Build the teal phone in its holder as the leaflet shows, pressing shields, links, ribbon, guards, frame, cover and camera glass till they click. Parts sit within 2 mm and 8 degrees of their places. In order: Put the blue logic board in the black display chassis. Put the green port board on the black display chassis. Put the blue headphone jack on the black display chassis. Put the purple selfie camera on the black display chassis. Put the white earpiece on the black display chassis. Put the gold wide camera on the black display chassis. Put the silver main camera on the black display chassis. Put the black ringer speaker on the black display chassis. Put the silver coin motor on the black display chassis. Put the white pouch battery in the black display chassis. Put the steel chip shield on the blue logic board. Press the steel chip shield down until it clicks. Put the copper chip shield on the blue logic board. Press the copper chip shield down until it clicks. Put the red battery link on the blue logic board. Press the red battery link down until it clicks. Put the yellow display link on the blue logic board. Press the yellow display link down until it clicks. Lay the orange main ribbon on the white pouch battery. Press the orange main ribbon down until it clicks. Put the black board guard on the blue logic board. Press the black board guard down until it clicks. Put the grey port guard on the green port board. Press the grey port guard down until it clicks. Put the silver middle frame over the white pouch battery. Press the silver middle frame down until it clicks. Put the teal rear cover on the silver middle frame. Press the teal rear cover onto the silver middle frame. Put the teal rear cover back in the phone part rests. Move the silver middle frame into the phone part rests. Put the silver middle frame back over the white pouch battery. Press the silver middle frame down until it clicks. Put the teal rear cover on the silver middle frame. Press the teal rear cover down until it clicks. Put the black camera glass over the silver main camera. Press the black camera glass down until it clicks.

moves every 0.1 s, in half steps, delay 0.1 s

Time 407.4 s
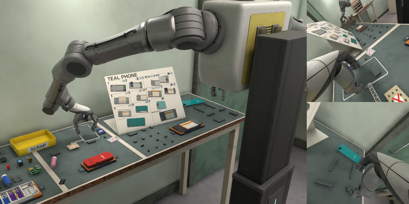C521 R599649659501600499454501589063t512511634i526591636m507591636r489543572e682548620 L423661565501600501418501443056t513483634i525413635m507410635r489454560e439558499

Lt500490499
L504494493500498500500t500490499
L512488484500494500500t500490499
L526486467500488500500t500490499
L542492447500482500500t500490499
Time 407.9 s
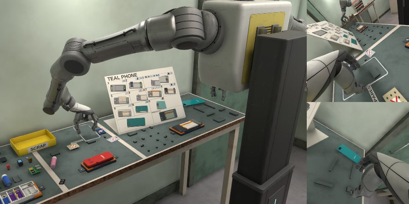C521 R599649659501600499454501589063t512511634i526591636m507591636r489543572e682548620 L425659562501600501420501440056t513483634i525413635m507410635r489454560e437554494

L556496431502476499500t500490499
L569498418501472498500t500490499
L577498410501468498500t500490499
L578498407501466498500t500490499
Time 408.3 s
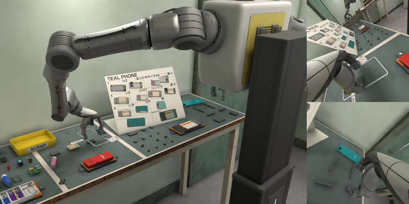C521 R599649659501600499454501589063t512511634i526591636m507591636r489543572e682548620 L440659544501600501436501423056t513483634i525413635m507410635r489454560e433546472

L581498410500466500500t500490499
L586500419499464498500t500490499
L590498454499464498500t500490499
L595498502502464499500t500490499
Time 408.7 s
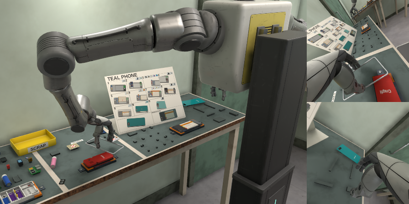C521 R599649659500600499454501589063t512511634i526591636m507591636r489543572e682548620 L455659531501600501455501411056t513483634i525413635m507410635r489454560e436546451

L598498545502464499500t500490498
L596500567500466500500t500490498
L596500575500466500500t500490499
L596500573500466500500t500490499
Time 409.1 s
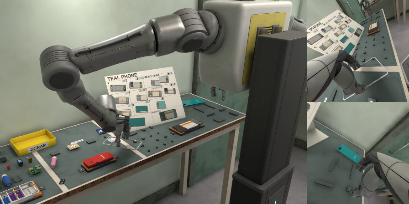C521 R599649659501600499454501589063t512511634i526591636m507591636r489543572e682548620 L475659542501600501478501402056t513483634i525413635m507410635r489454560e438558453

L595498571502466499500t500490499
L595498571502466499500t500490499
L596498573502466501500t500490499
L596500573501466502500t500490499e549596585
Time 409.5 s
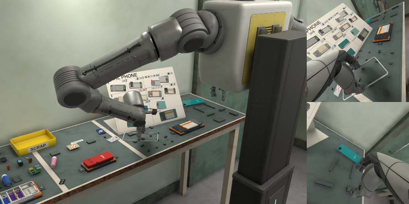C521 R599649659501600499454501589063t512511634i526591636m507591636r489543572e682548620 L494659557501600501503501400056t513483634i525413635m507410635r489454560e444576465

L596500573501466502500t500490499e558592593
L596500573501466502500t500490499e569590596
L594498574501466502500t500490499e582588596
L596498573502466499500t500490499e592580597
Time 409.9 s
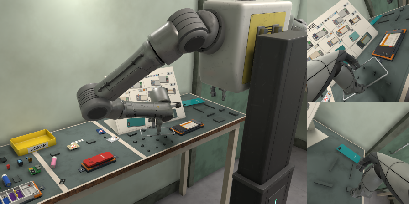C521 R599649659501600499454501589063t512511634i526591636m507591636r489543572e682548620 L513659572501600501527501404056t513483634i525413635m507410635r489454560e458595484

L595500571502466499500t500490499e603572596
L595500571501468502500t500490499e613562595
L593498572501468502500t500490499e620550593
L595498571501466502500t500490499e626538589
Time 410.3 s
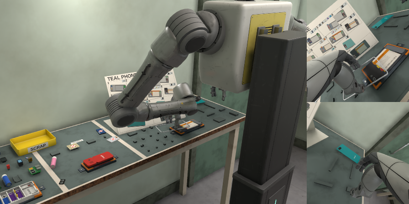C521 R599649659501600499454501589063t512511634i526591636m507591636r489543572e682548620 L533659587501600501549501413056t513483634i525413635m507410635r489454560e481608502

L582498563501470502500t500490499e613524576
L560500545502478501500t500490499e586512555
L535502527502486499500t500490499
L519504513t500490499
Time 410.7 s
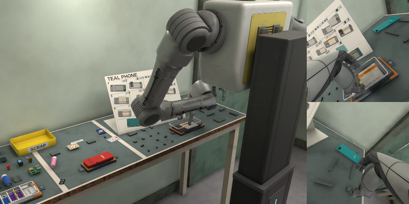C521 R599649659500600499454501589063t512511634i526591636m507591636r489543572e682548621 L547659597500600501564501423056t513483634i525413635m507410635r489454560e499612514

L510504505500498500500t500490499
L504504499t500490499
L501502498t500490499
L499500498502500499500t500490499
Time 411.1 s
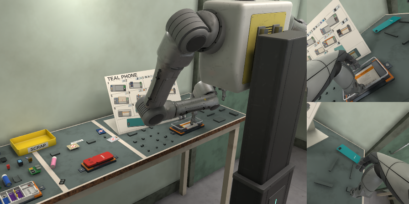C521 R599649659501600499454501589063t512511634i526591636m507591636r489543572e682548621 L548660598500600501564501423056t513483634i525413635m507410635r489454560e502612515

Lt500490499
Lt500490499
Lt500490499
Lt500490499
Lt500490499
Lt500490499
Lt500490498
Lt500490498
Lt500490499
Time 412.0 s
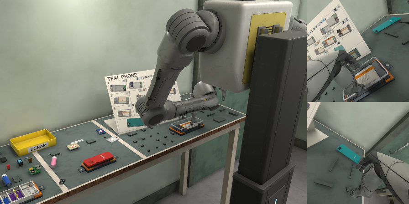C521 R599649659501600499454501589063t512511634i526591636m507591636r489543572e682548620 L548660598500600502564501423056t513483634i525413635m507410635r489454560e501612514

Lt500490499
L499498498t500490499
Lt500490499
Lt500490499
Lt500490499
L499500496t500489499i500503500
L500506494t500489499m499507499
L501510491501500502500t500488498i500504500
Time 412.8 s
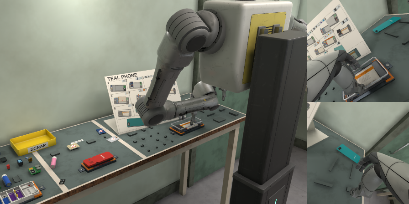C521 R599649659501600499454501589063t512511634i526591636m507591636r489543572e682548621 L548661598500600502564501423056t513483634i525413635m507410635r489454560e501612514

L500512494t500488498
L501510496t500488498
L499508496t500489499
L499504496t500489499
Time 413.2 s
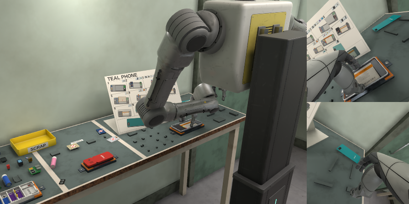C521 R599649659501600499454501589063t512511634i526591636m507591636r489543572e682548621 L548663597499600502564502423056t513483634i525413635m507410636r489454560e502613513

L499504498t500488499
Lt500489499
L499504498t500493499i500499500m500506499r500501503
Lt500500499i500496500m500503499r500501506
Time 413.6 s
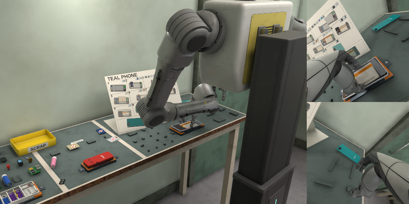C521 R599649659500600499454501589063t512511634i526591636m507591636r489543572e682548621 L548663597500600502564502423054t513483634i525416635m506409636r489454560e502613513

Lt499504500i500495500m500501500r500503510
Lt499505500i500495500
Lt499505500i500494500r500501505
Lt499506500i501493500r500500502
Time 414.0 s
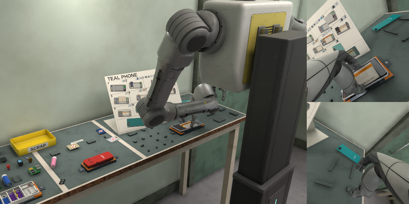C521 R599649659500600499454501589063t512511634i526591636m507591636r489543572e682548621 L548663597500600502564502423056t513484634i525414635m506410636r489457570e502613513

Li501494500
Lt499506501i500499501m501500500
L499498496i500501501
L501494496500498500500t500501501i500503500m500502500
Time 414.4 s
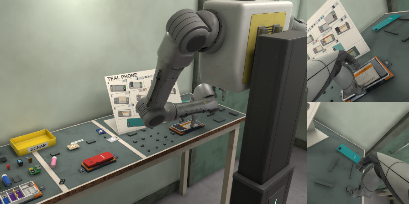C521 R599649659500600499454501589063t512511634i526591636m507591636r489543572e682548621 L548663597500600502564502423062t512488634i526409636m507411635r489457571e502613513

L502494499500492500500t500498500i500503500
L505496503499488502500i500503500
L504500501499490502500t500500499i500501500
L502504499t500496499i500502499m500503499r500500499
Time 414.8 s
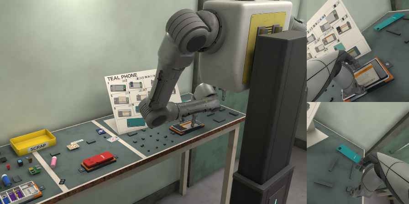C521 R599649659501600499454501589063t512511634i526591636m507591636r489543572e682548621 L548663598499600501569501428058t513486634i526412636m507411636r489457571e505613514

L499506498t500491499i499504499m500506499r500500497
L499508498t500489500i499505500m500506499
L501514496t500490499r500500497e499498504
L501518496t500491499i500501500r500500497
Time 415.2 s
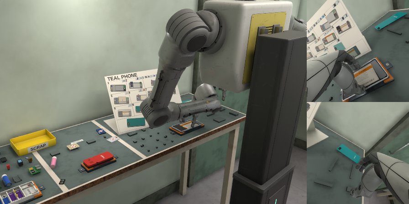C521 R599649659501600499454501589063t512511634i526591636m507591636r489543572e682548621 L548664598498600501569502428056t513486634i525415635m507412635r489456568e506613515

L499524496t500495500i501500500m500504500r500500497
L499528496t500497500i500499500r500499497
L499532496t500498500i500498500m500502500r500499497
L499534496t500499500r500499498
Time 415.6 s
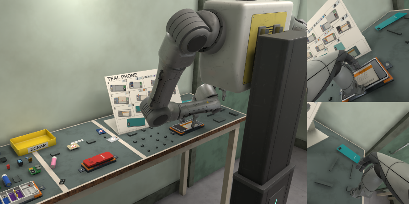C521 R599649658500600499454501589063t512511634i526591636m507591636r489543572e682549621 L548664598498600502569503428057t513486634i525415635m506412634r489456564e506613515

Lt500497500m500503500
Lt500492500i500501500m500505500
L498522494t500490500i500502501m500506501r500499499
L498512494t500489500r500499498
L498506494t500489500
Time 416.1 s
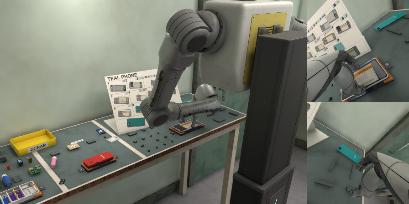C521 R599649659500600499454501589063t512511634i526591636m507591636r489543572e682549621 L548664598498600501569502428056t513486634i525416635m506412635r489454562e506613515

L498502494t500491500i500501500r500499498
L498498494t500495500i501499500m501504500
L499494496t500497500m500503500
L499486496t500499500i500498500r500501501
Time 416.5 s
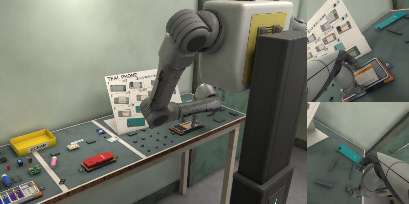C521 R599649659501600499454501589063t512511634i526591636m507591636r489543572e682548621 L548663598498600501569502428056t513485634i525415635m507412635r489454560e505613515

L499480496499500498500t499500500i500498500m500502500r500501503
L493478492r500503509
L488480487499500498500m500499500r500502509e481494500
L486488488m500499500e482496497
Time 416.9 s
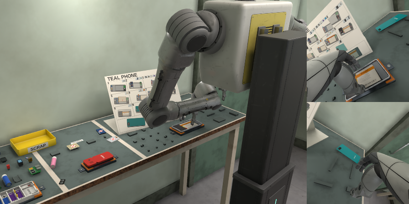C521 R599649659500600499454501589063t512511634i526591636m507591636r489543572e682548621 L547659597499600500569501428056t513485634i525413635m507414635r489457568e503613514

L488496489r500500503
hold
L499498496
hold
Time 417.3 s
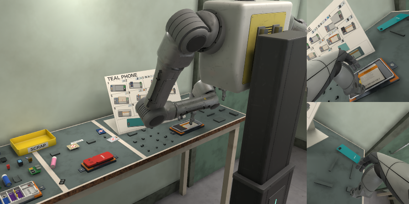C521 R599649659500600499454501589063t512511634i526591636m507591636r489543572e682548621 L546659596500600500569500428056t513485634i525413635m507413635r489457571e502613513

hold
hold
L495500485502504501500
L491504471506506505500
L484508455511508509500
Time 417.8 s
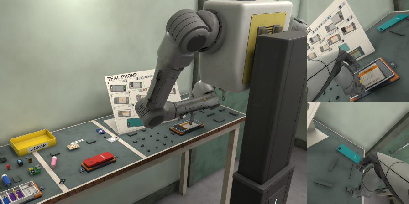C521 R599649659500600499454501589063t512511634i526591636m507591636r489543572e682548621 L545659594498600502568503426056t513485634i525413635m507413635r489457571e500613511

L482510447514508512500
L485516459512506511500e476502470
L494520479509502508500e488500489
L498518492e498500499
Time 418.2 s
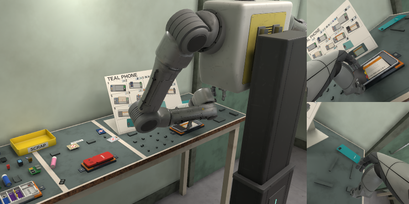C521 R599649659501600499454501589063t512511634i526591636m507591636r489543572e682548620 L541662586491599511564514424056t513485634i525413635m507413635r489457571e495614505

L499510498501500502500e502502499
L498504501501500502500
L496500501
L496498501
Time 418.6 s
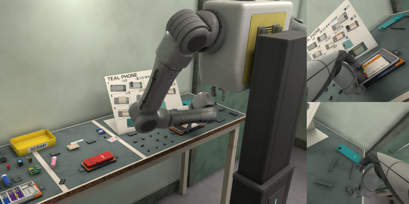C521 R599649659500600499454501589063t512511634i526591636m507591636r489543572e682548621 L541664587490599511564515425056t513485634i525413635m507413635r489457571e495614504

L496498501
L496498501
hold
L498498501
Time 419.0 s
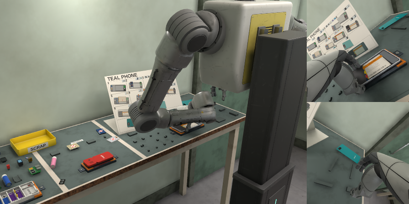C521 R599649659501600499454501589063t512511634i526591636m507591636r489543572e682548621 L540664588490599511564515425056t513485634i525413635m507413635r489457571e495614505

L498500501
hold
L498498499
hold
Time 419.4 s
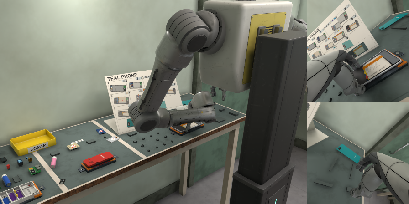C521 R599649659501600499454501589063t512511634i526591636m507591636r489543572e682548621 L540664588490599511564515425056t513486634i525413635m507413635r489457571e495614505

hold
L503496495t500499500
L504494493
L506488492
L503484495
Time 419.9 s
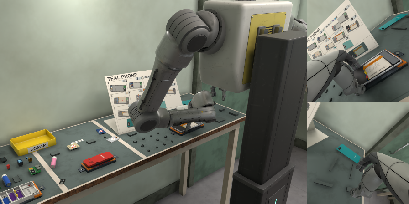C521 R599649659500600499454501589063t512511634i526591636m507591636r489543572e682548621 L541663587490599511564515425056t513485634i525413635m507413635r489457571e495614505

L501482498499500498500
L499482498497500497500
L501482504494500495500
L505482511494500494500
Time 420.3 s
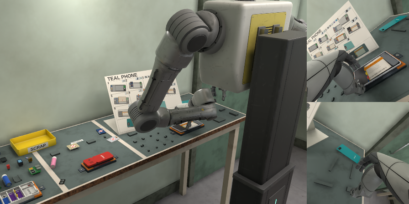C521 R599649659501600499454501589063t512511634i526591636m507591636r489543572e682548621 L541659588492599509564512424056t513485634i525413635m507413635r489457571e495614505

L514488525491500492500e512490532
L517498537489500491500e519490542
L517502537489500491500e520492538
L512502526492500494500
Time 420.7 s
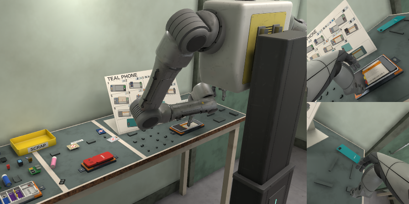C521 R599649659501600499454501589063t512511634i526591636m507591636r489543572e682548621 L544659593497600503565504424056t513485634i525413635m507413635r489457571e498612512

L508498512497500497500
L504498505499500498500
hold
hold
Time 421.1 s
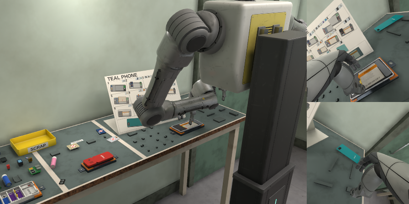C521 R599649659501600499454501589063t512511634i526591636m507591636r489543572e682548621 L546659596500600500565500424056t513485634i525413635m507413635r489457571e500612514

hold
hold
hold
L511508503502494499500
L520518511502488499500
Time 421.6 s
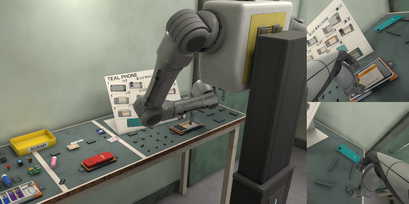C521 R599649659501600499454501589063t512511634i526591636m507591636r489543572e682548621 L546659597500600500566500425056t513485634i525413635m507413635r489457571e501612514

L517518509502490501500
R501498498 L507514502
L501510498
L499508496
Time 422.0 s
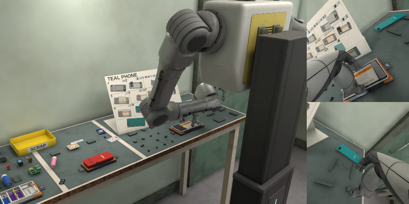C521 R599649659500600499454501589063t512511634i526591636m507591636r489543572e682548621 L549663598499600501569501428056t513485634i525413635m507413635r489457571e505613515

L499508496
L499508498
L499512498
L499518498
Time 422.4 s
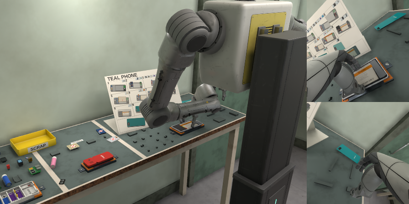C521 R599649659500600499454501589063t512511634i526591636m507591636r489543572e682548621 L548664598499600501569502428056t513485634i525413635m507414635r489457571e505613514

L499522496
L499526496
L499530496m501498501
L499530496
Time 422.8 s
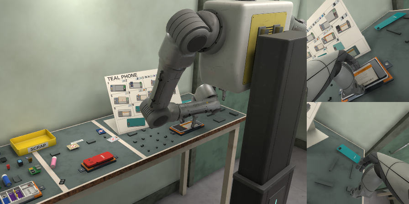C521 R599649658500600499454501589063t512511634i526591636m507591636r489543572e682549621 L548664598499600502569502428056t513486634i525413635m506415634r489457571e506613514

Lm501497502
hold
L499520496i501500501e499498502
L499510496m501496503
L499504496i501500501
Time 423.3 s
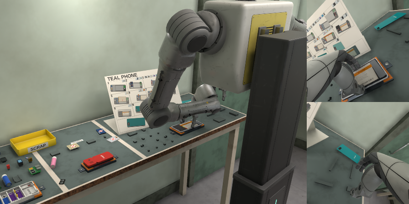C521 R599649659500600499454501589063t512511634i526591636m507591636r489543572e682549621 L548664598499600502569502428055t513485634i526413635m507414635r489457571e505613515

L501500496
L501496496i500499500m500495502
L499490498m500495501
L499484498
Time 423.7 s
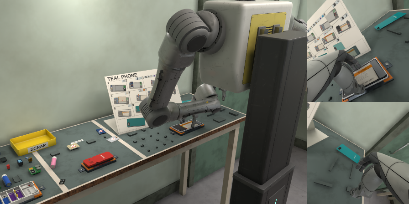C521 R599649659501600499454501589063t512511634i526591636m507591636r489543572e682548621 L549664598499600501569502428056t513485634i526413636m507413637r489457571e505613515

L497480497499500498500
L491478492m500502499
L486480488498500499500
L486488488m500503499
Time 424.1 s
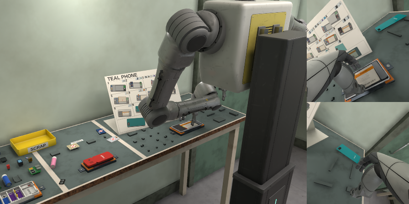C521 R599649659501600499454501589063t512511634i526591636m507591636r489543572e682548621 L547660598500600501569501428057t513485634i526413636m507411636r489457571e503613514

L491494490
L496498493
L499498496
hold
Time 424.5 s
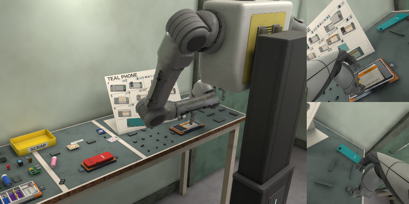C521 R599649659500600499454501589063t512511634i526591636m507591636r489543572e682548620 L546659596500600500569500428056t513485634i526413636m507413636r489457571e502613513

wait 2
Lt500501500i499499500m500501499
Lt499506501i498493501m499512495
Lt497515501i495484501m498529479
Lt497517501i494482500m499536459
Lt497517498i494484497m501525454
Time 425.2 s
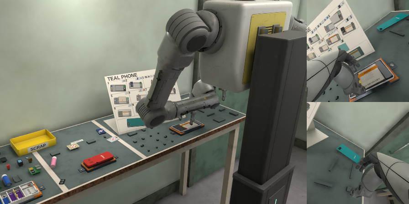C521 R599649659501600499454501589063t512511634i526591636m507591636r489543572e682548620 L546659596500600500569500428061t511495635i523401637m505435622r489457571e502613513

Lt498512497i495491497m501511468
Lt499507498
Lm500501495
hold
